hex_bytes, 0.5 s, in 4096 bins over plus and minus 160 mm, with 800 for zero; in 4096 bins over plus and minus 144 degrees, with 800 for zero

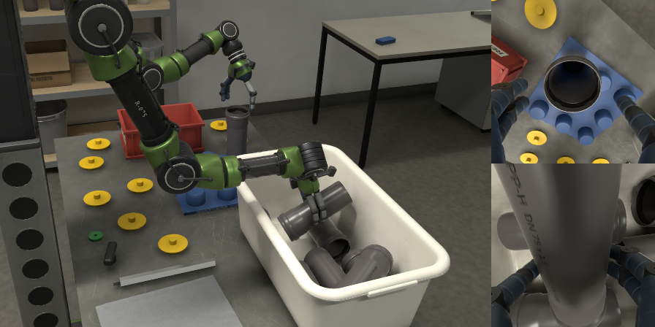R 223 897 1289, 25 97 8, 30 0 -95, 68, tips 0 -42 145, 12 42 147, -12 43 147. L 4 787 1782, -2 100 0, 77 1 -63, 103, tips 0 60 145, 12 -60 147, -12 -59 147. Base. Camera 1038, 2 50 86, 100 -4 0

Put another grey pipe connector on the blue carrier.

7F575A6D78317C782B9558008008008008008008008008007839197307BA83680029280081C8008007F08008007E8800800800800
